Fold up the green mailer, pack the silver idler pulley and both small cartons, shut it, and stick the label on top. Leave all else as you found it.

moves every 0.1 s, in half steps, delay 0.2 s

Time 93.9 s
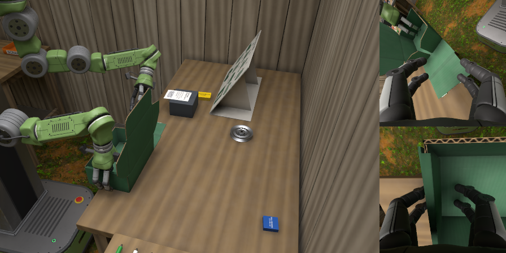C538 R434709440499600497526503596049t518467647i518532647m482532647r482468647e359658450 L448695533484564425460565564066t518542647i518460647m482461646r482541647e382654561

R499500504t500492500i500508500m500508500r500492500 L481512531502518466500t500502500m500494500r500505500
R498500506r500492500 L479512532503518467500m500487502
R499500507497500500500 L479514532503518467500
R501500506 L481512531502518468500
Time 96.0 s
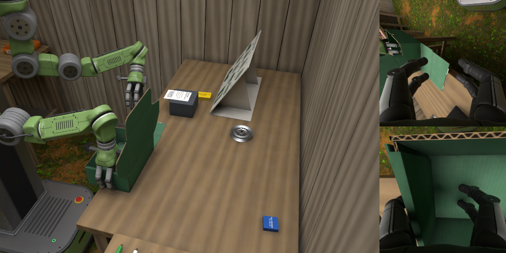C538 R435710443499600494526506596064t518459647i518539646m482539646r482460647e360659451 L442701545496570429505571570060t518538646i518462647m482462647r482538646e373663563

Ri500504501m500504501 L518588535483502502500
L514590521484500500500
Ri500505501 L509590505487498500500
Rm500505501 L500570484490498500500
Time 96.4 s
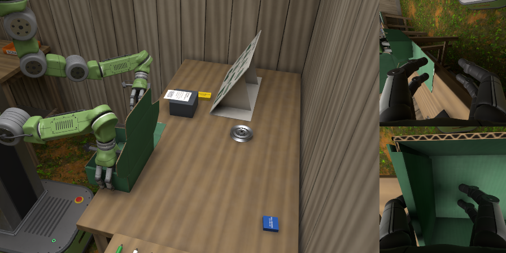C538 R435710443499600494526506596064t518459647i518539647m482539647r482460647e360659451 L445716551494562422505579562060t518538646i518462647m482462647r482538646e380669569

Ri500506501 L491538460
Rm500506501 L487512443
L484502436
Ri500506501 L490484448501504498500
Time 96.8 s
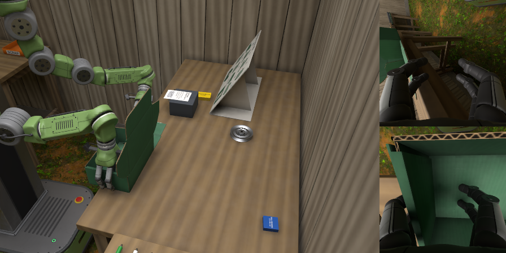C538 R435710443499600494526506596064t518459647i518539646m482539647r482460647e360659451 L445728547494557418504582557060t518538646i518462647m482462647r482538646e379673567

Ri500506501 L498454470498514499500
Ri500506501m500506501 L503428487497522500500
L504416488499526502500
L505412481500528500500m500499500
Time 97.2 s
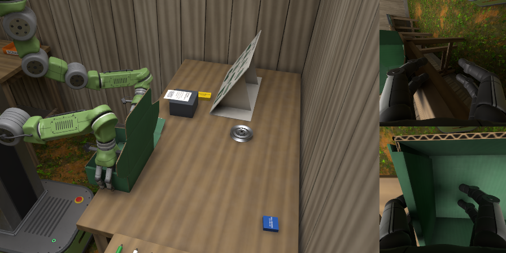C538 R435710443499600494526506596065t518459647i518540646m482540647r482460647e360659451 L443722538490557418508582556060t518538646i518462647m482462647r482538646e379671564

Ri500507501 L506408477503528500500
L505412468506526499500
Re500508503 L507422457510520497500e523428477
L508436442511512496500
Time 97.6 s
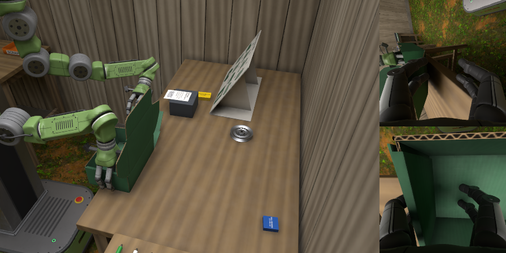C538 R435710443499600494526506596065t518459647i518540646m482540647r482460647e360659451 L443704535475558422518581555060t518538646i518462647m482463647r482538646e386657562

Rm500507501 L508450435514504496500m500498500
L507472431514496496500
L507490431511488496500e478516470
L505504433508484496500e476520473
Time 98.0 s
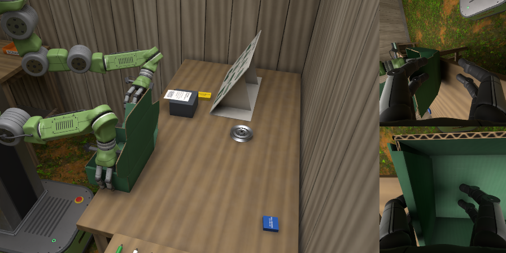C538 R435710443499600494526506596066t518459647i518541646m482541647r482460647e360659451 L445693523472565430525576561060t518538646i518462647m482462647r482538646e386651556

L502504437505486497500e477518477
Re500508503 L497500443501490498500e482518481
L492496450497496500500
L490494458496498502500
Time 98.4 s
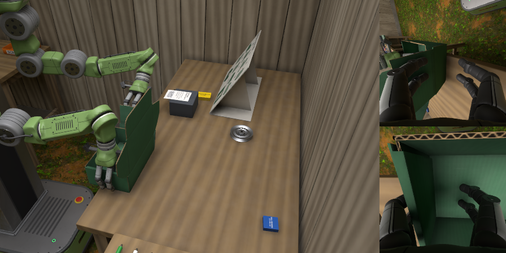C538 R435710443499600494526506596066t518459647i518541646m482541647r482460647e360660451 L446693510480570431521572567060t518538646i518462647m482462646r482538646e381655551

L491494470
Ri500506502 L491496470497500500500
L488496457
L496502448500500500500i500497500
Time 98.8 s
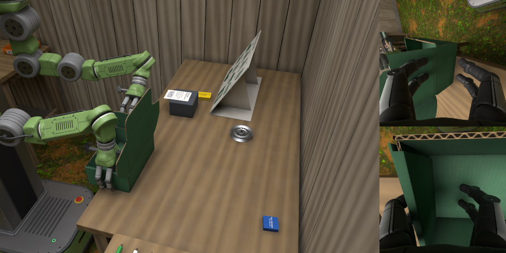C538 R435710443499600494526506596066t518459647i518541646m482541647r482460647e360659451 L444692502480569430519573566058t518538646i518464646m482463646r482538646e380656549

Ri500506501m500506500 L514512447510500497500m500496500
Ri500506501m500505500 L523518455519500495500i500495500m500498500
L518518468526498490500i500496501m500500501
L503516480532496485500m500501500
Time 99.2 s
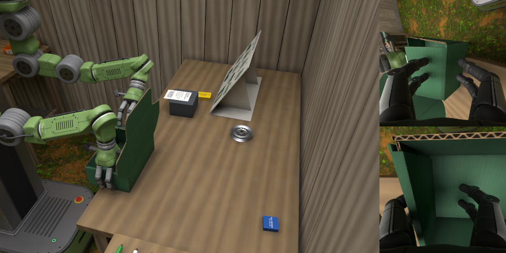C538 R435710443499600494526506596066t518459647i518541647m482542647r482460647e361659451 L445693493481571432520571568059t518538646i518463646m482461646r482538646e382657545

Rm500504500 L494512488535494482500m500502500
L490510490535494482500
Rm500503500 L489512491535496482500i500501500
L488512493535496479500i500502500
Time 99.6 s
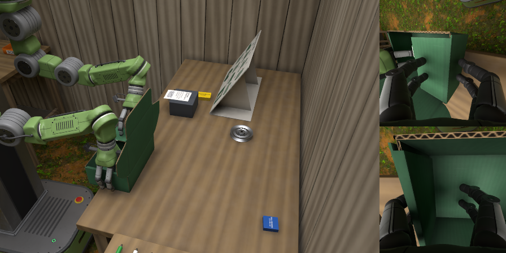C538 R435710443499600495526506596066t518459647i518541647m482542647r482460647e360659451 L446696490490585449524552582063t518538646i518459647m482461647r482538646e378658540

L488512493534496476500i500503500
Rm500502501 L488514493533496475500
L489514494532496477500i500503500
Ri500505501m500501501 L491512495525496482500i500503500
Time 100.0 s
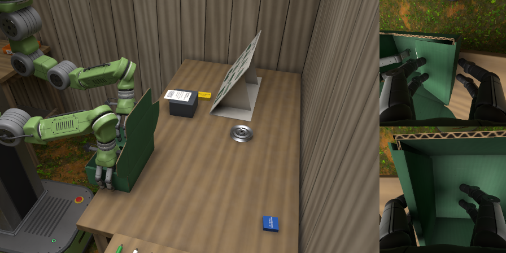C538 R435710443499600495526505596066t518459647i518541647m482542646r482460647e361659451 L444698489505595471527527592062t518538646i518460647m482462647r482538646e372660536

L494506498515498491500
Rm500500501
L502502501i500503500
hold
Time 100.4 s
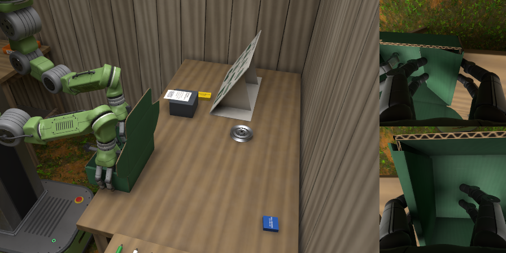C538 R435710443499600495526505596066t518459647i518541647m482542647r482460647e361659451 L443700488516597485527511596061t518538646i518461647m482462647r482538646e369662534

Rm500500501
Rm500499501
L499502502500500497500t500495500i500501500m500505500r500495500
Ri500505501m500499500 L500506503502500494500t500493499i500510499m500510499r500490499
L499510504503500493500m500509499r500491499
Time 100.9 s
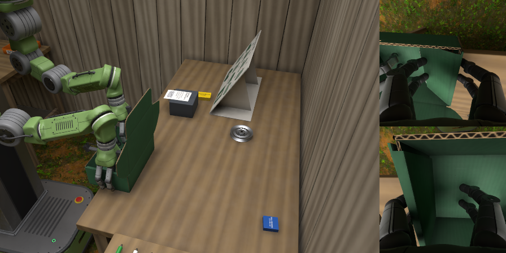C538 R436710443499600495526505596066t518459647i518541647m482542647r482460647e360659451 L443700488516598485527510596061t518538646i518461647m482462647r482538646e369662534

Rm500498500 L499512504503500493500
L498512506503500493500t500494500i500511499m500506499r500493499
L499512507505500494500m500505499r500493499
Rm500498501 L499510507505500494500t500495500i500510499m500505500r500493500
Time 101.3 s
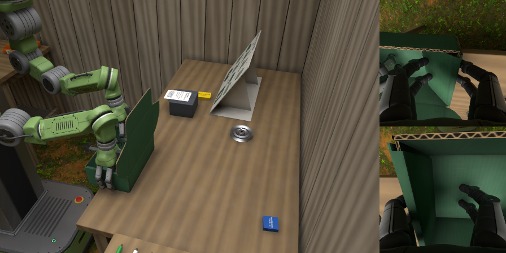C538 R436710443499600495526505596065t518459647i518541646m482542646r482460647e360659451 L443702489521597486527508596050t518532646i518466646m482471646r482531646e367664535

L499508504503500493500t500495499i500511498m500506499r500493499
L499510504503500493500t500495499i500511498m500506499r500493499
L499512504503500493500t500494499i500512498m500507499r500492499
Rm500497501 L499512504503500493500t500494499i500511498m500507499r500490498
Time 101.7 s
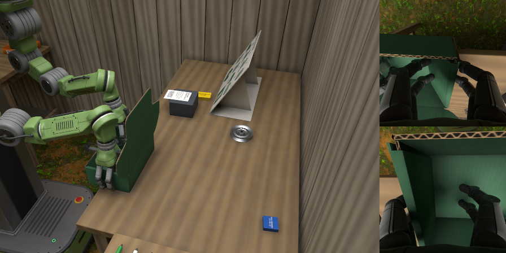C538 R436710443499600495526505596065t518459647i518540646m482542646r482460647e360659451 L443704490525596489527504596038t518526645i518472646m482477645r482525645e364666536

L499510504502500494500t500493499i500511498m500508499r500490498
Ri500506502 L498508506501500496500t500492499i500510498m500508498r500488497
L499506504t500492498i500510497m500509497r500487496
L499506507500500497500t500492498i500511497m500510497r500487496
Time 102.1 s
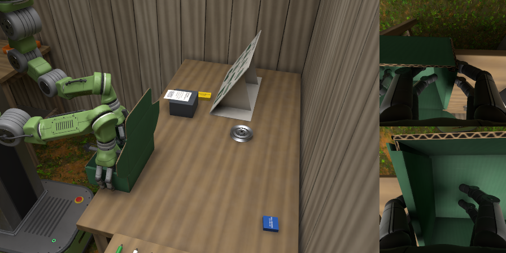C538 R436710443499600495526505596065t518459647i518540646m482541647r482460647e360659451 L443705492530595491527500596024t518520645i518480645m482483644r482520645e362668537

L499508507t500492498i500513496m500512496r500486496
Ri500506501m500497500 L500510510501500498500t500492497i500515495m500514495r500486495
L500510510501500498500t500492497i500516495m500515494r500485495
Ri500506501m500496500 L501512511501500498500t500491497i500518494m500517493r500485494
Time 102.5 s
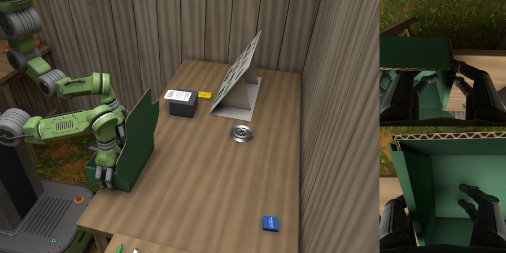C538 R436710443499600495526505596065t518459647i518540647m482542647r482460647e360659451 L443705492532594491527500596021t518517645i518480645m482484644r482517644e361669538

L500516513501500498500t500491497i500519493m500518493r500484494
L502518514t500491497i500521493m500520492r500483493
Rm500495500 L500520513t500490496i500522492m500521491r500482492
R497508495i500501501m500496500 Lt500489495i500524490r500481491
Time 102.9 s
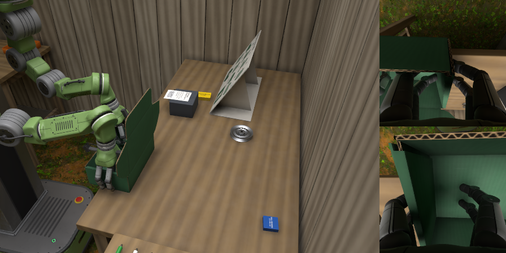C538 R435710443499600495526505596066t518459647i518541647m482542647r482460647e361659451 L443706493534594490527501596021t518516644i518479645m482483644r482516644e360670539

R494494485498502503500 Lt500488495i500525490r500480491
R492474481499502502500i500499500m500499500 Lt500487494i500526489m500523489r500479490
R497448485i500497500m500501500 Li500527489m500524489r500478490
R498432493498500499500i500497499 Lt500486494i500528489m500525489r500477489
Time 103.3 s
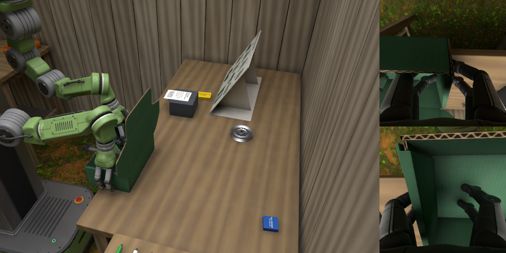C538 R435709441498600495527505596068t518459647i518543648m482539647r482460647e360658450 L443706493534594490527501596020t518515644i518480644m482483644r482515644e360670539

R498424499500500500500 Lt500485493i500529488m500526488r500476488
R499422502m500501500 Lt500485493i500529487m500526487r500475487
R502420501 Lt500485493m500525488r500475487
R500438500 Lt500484493i500521490m500523489r500474487
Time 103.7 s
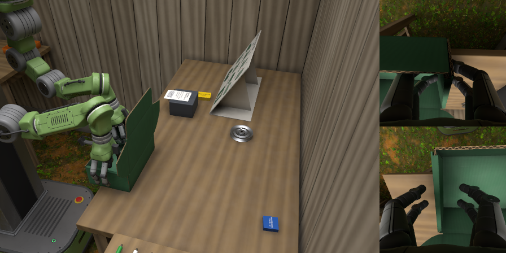C538 R434696439499600495527505596065t518459647i518540647m482539647r482460647e361650450 L444706494534594490527500596012t518513643i518486643m482487643r482513643e360670539

R499466502 Lt500484493i500522490m500524488r500474487
Lm500525487
Li500523488
Li500524488m500526486
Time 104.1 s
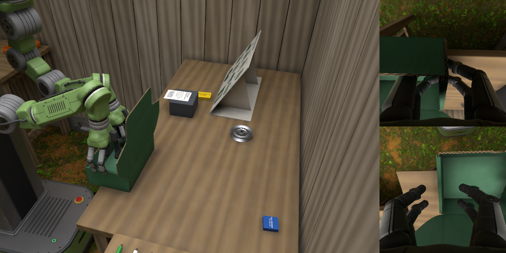C538 R434685439498600495527505596065t518459647i518540647m482540647r482460647e362644450 L444706494534594491527500596003t518509642i518490642m482490642r482509642e360670539

hold
hold
R500502500
hold
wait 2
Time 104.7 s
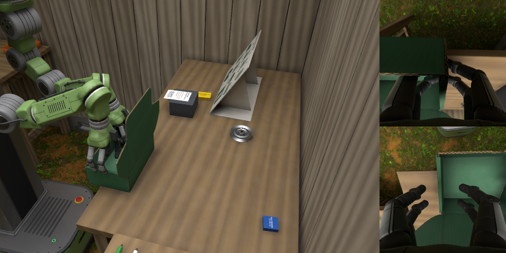C538 R435686439498600495527505596065t518459647i518540647m482540647r482460647e362644450 L444706494534594491527500596003t518509642i518490642m482490642r482509642e360670539

R505490519515500494500t500502500i500498500m500498500r500502500 L498514503t500489495i500517492m500520491r500480491
R510482536530502491500t500505499i500492499m500492499r500508499 Lt500492497i500513495m500515494r500485494
R513478544537502489500t500501500i500498500m500498500r500502500 Lt500494498i500509497m500512496r500488496
R515478545538502487500t500505499i500493499m500493499r500507499 L498516503t500496499i500507498m500510497r500490497
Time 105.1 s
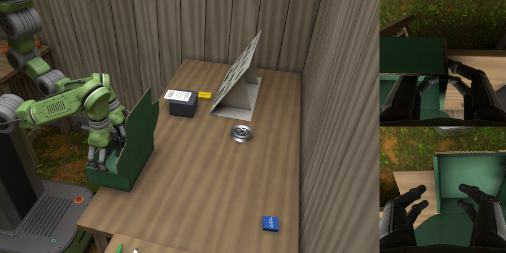C538 R435685442501600502527498596063t518460647i518539647m482539647r482460647e362644450 L444706494534594491527500596004t518510642i518490643m482490642r482510642e360670539

R515480545538502487500t500499500i500503500m500503500r500498500 Lt500497499i500505498m500508497r500492497
R513478544538502487500r500498500 Li500504499m500507498r500493498
R512478546540502488500t500498501i500504501 Lt500498499i500503499m500506498
R514480547540502488500 Lm500506499r500494498
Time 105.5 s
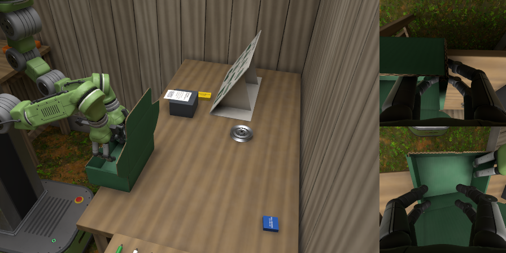C538 R439680453510595531527467591058t518463646i518536646m482536646r482464646e360642447 L444707494534594491527500596005t518510643i518489643m482489643r482510643e360670539

R515482548538502487500 Lt500499500m500505499
R518484548538502487500 Li500503500r500495499
R522490553538502487500
R525496558538502487500 Li500502500r500496499
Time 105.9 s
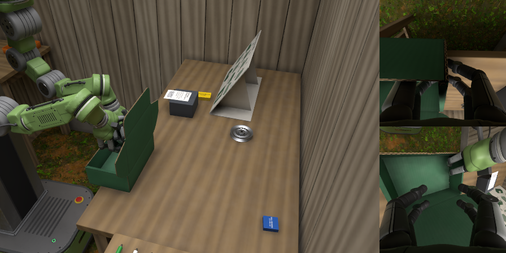C538 R443676463519581555524442578061t518462647i518538647m482538646r482463647e359645445 L444707494534594491527500596006t518511643i518489644m482489644r482510643e360670539

R530502562538502487500 Li500503499
R533504565538502487500
R536504567538502487500
R536506567538502487500
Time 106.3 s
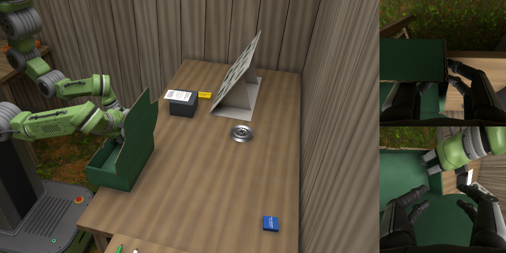C538 R448675474525565572520424562061t518462647i518538647m482538646r482463647e359649445 L444708494534594491527500596007t518511643i518488644m482489644r482510644e359670539

R538510568537502489500
R538514568534502489500
R534526563522502492500 Lm500505498
R530534552509502495500
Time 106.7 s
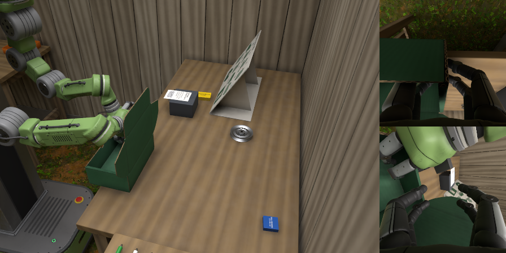C538 R457676490530539587513408537061t518462647i518538647m482538646r482463647e362656447 L444708494534594491527500596006t518511643i518488644m482489644r482510644e359670539

R518524532
R507510513
hold
R497500500
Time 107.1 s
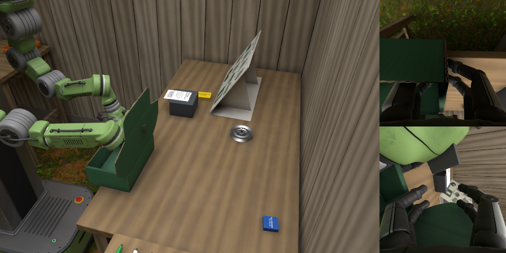C538 R462681497531534588512406532061t518462647i518538647m482538646r482463647e365658449 L444708494534594491527500596006t518511643i518488644m482489644r482510644e359670539

R497502500
R497514500
R499528502
R499538502r500498500
